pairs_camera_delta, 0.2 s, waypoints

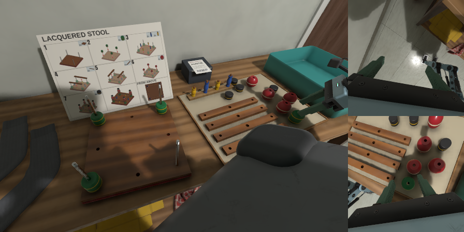R 452 -32 551, -42 39 82, 55 -61 57, 59. L -535 420 26, 0 68 73, 78 -46 43, 110. Base. Head -39 47. Camera 462, 0 -68 -73

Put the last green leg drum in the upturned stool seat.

R: position x=+0 y=+4 z=+4 | L: position x=+0 y=+0 z=+0 | base forward=+0 left=+0 turn_left=+0.0 | head pan=+0.1 tilt=+0.0
